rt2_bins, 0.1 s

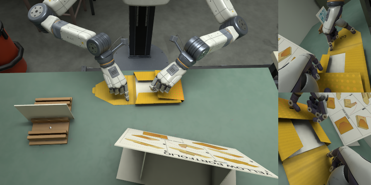R 567 -140 10, 0 0 -100, 85 53 0, 76, tips 15 -15 121, 15 108 123, 6 44 74, -10 40 67, -21 39 60. L 582 33 38, 9 -14 -99, -53 83 -17, 30, tips 16 -16 107, 16 -78 108, 6 -44 74, -10 -40 66, -22 -39 60. Camera 1067 -108 832, -50 5 -86, 5 100 3

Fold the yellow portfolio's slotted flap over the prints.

0 128 128 128 128 128 128 92 128 128 128 128 128 128 128 128 128 128 128 128 128 128 128 128 137 126 130 129 132 176 128 128 128 128 128 128 128 128 128 128 128 128 128 128 128
